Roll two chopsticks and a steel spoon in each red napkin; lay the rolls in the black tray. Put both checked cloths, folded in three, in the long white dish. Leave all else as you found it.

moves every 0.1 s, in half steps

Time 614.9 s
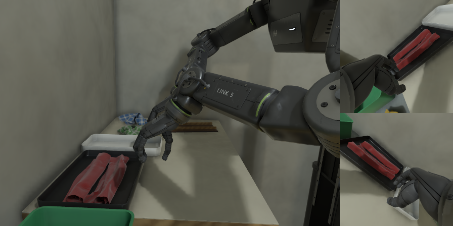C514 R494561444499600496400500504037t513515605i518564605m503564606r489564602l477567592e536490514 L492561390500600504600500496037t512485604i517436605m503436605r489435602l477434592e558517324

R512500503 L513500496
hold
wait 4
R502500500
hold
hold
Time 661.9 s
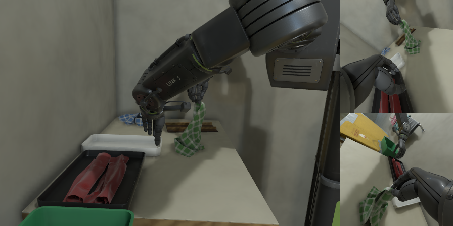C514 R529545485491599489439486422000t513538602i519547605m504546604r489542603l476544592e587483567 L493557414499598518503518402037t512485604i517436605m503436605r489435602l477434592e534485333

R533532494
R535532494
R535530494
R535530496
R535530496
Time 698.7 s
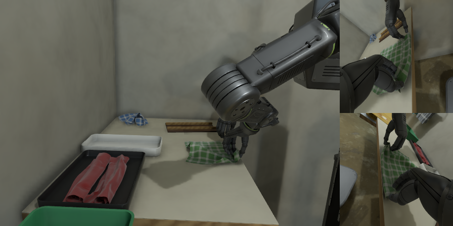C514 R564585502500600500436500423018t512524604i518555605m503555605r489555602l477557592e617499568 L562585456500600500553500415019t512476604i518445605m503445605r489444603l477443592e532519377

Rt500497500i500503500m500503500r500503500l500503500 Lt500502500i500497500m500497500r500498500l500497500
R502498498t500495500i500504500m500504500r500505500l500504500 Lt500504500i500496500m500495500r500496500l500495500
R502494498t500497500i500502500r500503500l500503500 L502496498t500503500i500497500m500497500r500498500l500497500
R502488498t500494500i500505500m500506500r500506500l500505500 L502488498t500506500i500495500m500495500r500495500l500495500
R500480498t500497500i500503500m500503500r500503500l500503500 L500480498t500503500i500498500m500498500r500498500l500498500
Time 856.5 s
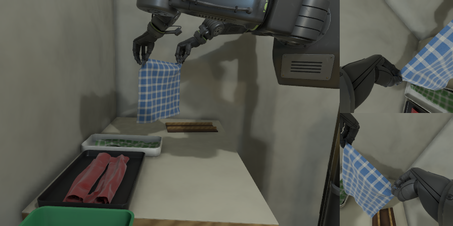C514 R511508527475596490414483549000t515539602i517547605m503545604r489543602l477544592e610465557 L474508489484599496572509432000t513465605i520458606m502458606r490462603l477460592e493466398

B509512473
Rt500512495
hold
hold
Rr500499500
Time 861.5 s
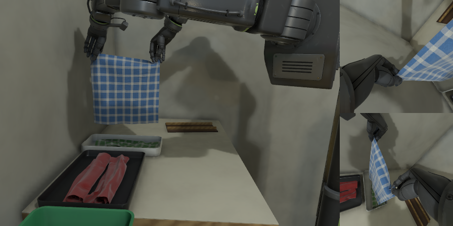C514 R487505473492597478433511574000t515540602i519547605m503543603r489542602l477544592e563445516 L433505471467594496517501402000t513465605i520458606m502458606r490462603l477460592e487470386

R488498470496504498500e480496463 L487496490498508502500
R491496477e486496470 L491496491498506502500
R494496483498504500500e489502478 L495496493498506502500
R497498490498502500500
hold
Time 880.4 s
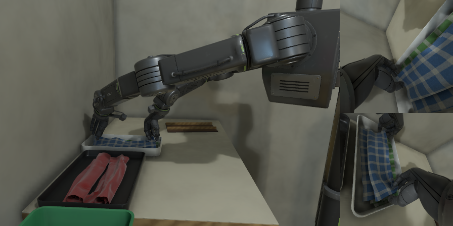C514 R485581480513599494431514571026t512520604i518559605m503559605r489559602l477561592e554513512 L430582483466594496512500401022t513477605i517443605m503443605r489443602l477441592e492514409

R504492517 L506490519
R504490517e501484510 L506488519
R504486517e497476510 L506484517
R504480515e497472510 L504476513
R503472512e497470510 L505470511
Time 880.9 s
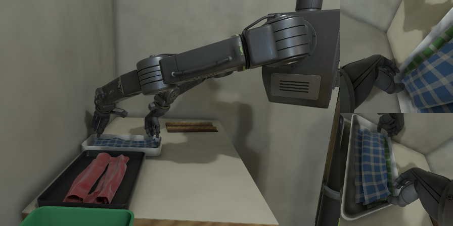C514 R485579484513599494431514571028t512519604i518559605m503560605r489560602l477562592e554509514 L430579487466594496512500401030t512482605i518440605m503439605r489439602l477437592e492514412

R503468508e497468508 L505464509
R503472504e496472503 L505468505
R504480502e498484502 L506478501
hold
hold
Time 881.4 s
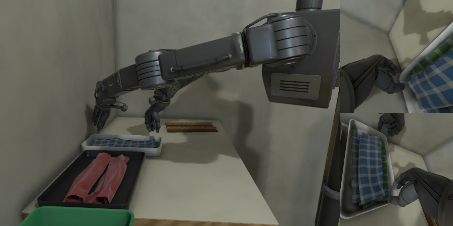C514 R485574485513599494431514571028t512519604i518559605m503560605r489560602l477562592e554504516 L430574488465594496512500401030t512482605i518440605m503439605r489439602l477437592e491511412

hold
hold
R506492503502500502500 L508490497
R509484505502498502500t500497500i500503500m500502500r500503500l500502500e501480508 L515480496502498498500t500502500i500498500m500498500r500498500l500498500
R515474510501496504500m500503500e506462519 L523466493504496497500t500503500i500497500m500497500r500497500l500497500
R518466514501496506500m500502500e507448523 L530454488507496495500i500498500m500498500r500498500l500498500
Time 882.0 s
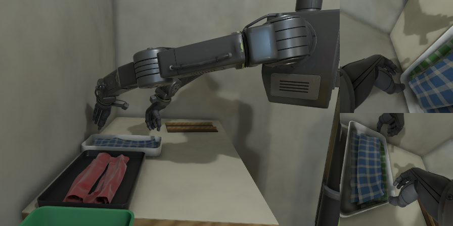C514 R486572486512599495430512571031t512518604i518561605m503561605r489562602l477563592e554501517 L432572488466594496513501401033t512483605i518438605m503438605r489437602l477435592e490509408

R526458519501494508500t500496500i500504500m500504500r500504500l500504500e512438530 L538442485507496493500t500505500i500496500m500496500r500496500l500496500e484458450
R532450522501494508500t500497500i500502500m500502500r500502500l500503500 L547434480507494491500t500502500i500498500m500498500r500498500l500498500
R539446527503492508500t500494500i500505500m500506500r500505500l500506499 L555430477509492491500t500506500i500494500m500494500r500494500l500494500
R543446529503490508500t501498500i500502500m500502500r500502500l500502499e533444544 L566432474509490489500t500502500i500498500m500499500r500498500l500499500
R546450532503490510500t501494500i500506500m500506500r500506500l501504500e539448547 L574446469509488489500t500507500i500493500m500494500r500494500l500494500
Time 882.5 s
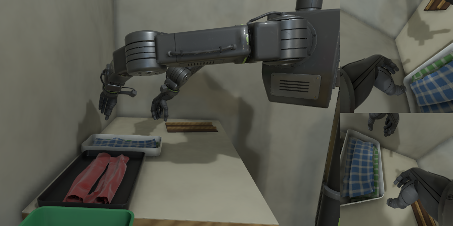C514 R492562491506600497426506567042t512512604i518566605m503567605r489567602l477569592e559489526 L441559484471596501518506402044t512489605i518433605m503432605r489432602l477430592e487499395

R550454534503490510500t500498500i500502500m500502500r500502500l500502500e543444546 L581460466509486489500t500502500i500498500m500499500r500499500l500499500
R556460535503490508500t500493500i500507500m500507500r500507500l500504500e549448546 L585472462509484491500t500507500i500493500m500493500r500494500l500494499
R558462535505488509500t500498500i500502500m500501500r500502500l500502500 L587478460509484491500t500502500i500498500m500498500r500498500l500499499
R562466536505490509500t500493500i500506500m500506500r501506500l500507499 L590482459509484491500t500507500i500493500m500493500r500493500l500495498
R562468534505490509500t500498500i500502500m500502500r501502500l500503500 L590486457507482491500t500503500i500498500m500497500r500497500l500498499
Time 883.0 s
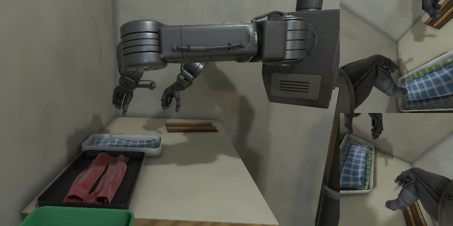C514 R503554499498600500421498561053t513507604i518572605m503572605r489573602l477574592e570478536 L458553476477597505530512405055t512494605i518426605m503427605r489426602l477425591e488497379

R565470532505490509500t500493500i500507500m500507500r500507500l500506498 L590488457507482493500t500508500i500493500m500492500r500492500l500493498
R565472532505490509500t500498500i500502500m500502500r500502500l500501500 L588488456505482493500t500503500i500497500m500497500r500497500l500497500
R565476532505490507500t500493500i500507500m500507500r500507500l500505498e564482538 L588492454505482493500t501507500i500493500m500493500r500493500l500494498e513504457
R567478532505490507500t500497500i500502500m500503500r500502500l500503499e568480537 L586492454505482493500t501503500i500497500m500497500r500497500l500497499
R569482531505490507500t500492500i500507500m500508500r500507500l500506497 L588494454503482494500t500507500i500493500m500493500r500493500l500494497
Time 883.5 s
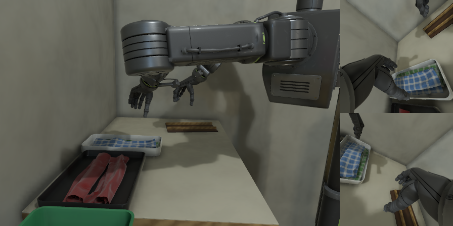C514 R516548506491600503417491555068t512499605i518580606m503580605r490580602l477581590e584474545 L477550467481598507543514411073t513503605i518418606m503418606r489418603l477418589e491498368

R569482529507492507500t500497500i500502500m500503500r500503500l500503499 L588496454503482494500t500503500i500497500m500496500r500496499l500497499
R567486528507492507500t500493499i500506499m500507500r500507500l500506497 L586496456501482494500t500506499i500494499m500493500r501493499l500496498
R565490528505492505500t500497500m500503500r500504500l499504498 L580498457500482496500l500497498
R558494523505492505500t500495499i500506499m501506500r500506500l500504498 L571498460500484496500
R550496520 L560498467500486498500r500499500
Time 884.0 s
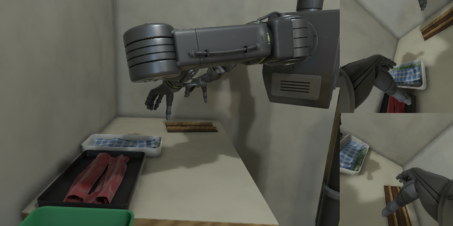C514 R528545512486599507414485549081t512492604i518586605m503586606r490587602l477586587e599474552 L493550458484598507553514417081t513509604i518411604m503411606r490410602l477413586e493501363

R538498515504496502500l500502499 L548500474500490498500
R529498510e531500508 L534500482500494498500
R518500504e519498506 L522500489498496498500
Re508496503
R504500500
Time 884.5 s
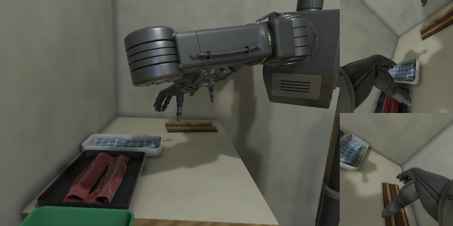C514 R535545514485598508413483547081t512490603i518589604m504590606r489590602l476588586e606475554 L501550454485599506559514420081t513510603i518411604m503410606r490410602l477415587e493502362

hold
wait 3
R500498498 L500500498
hold
hold
hold
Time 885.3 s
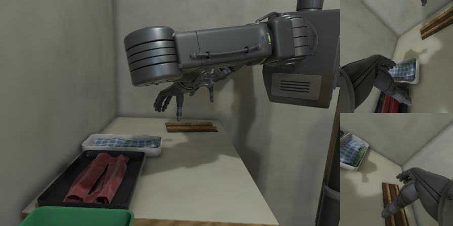C514 R535545514485599508413483547081t512490603i518589604m504590606r489590602l476588586e606475554 L501550454485599505559513420081t513510603i518411604m503410606r490410602l477414587e493502362

hold
hold
hold
hold
R502500498
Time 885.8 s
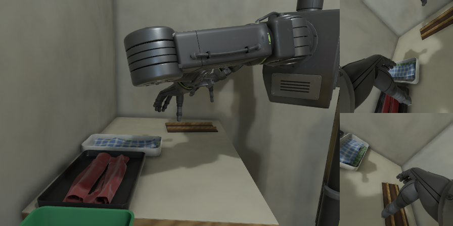C514 R535545514485599508413483547081t512490603i518589604m504590606r489590602l476588586e606475554 L501550454485599505559513420081t513510603i518411604m503410606r490410602l477413586e493502362

done
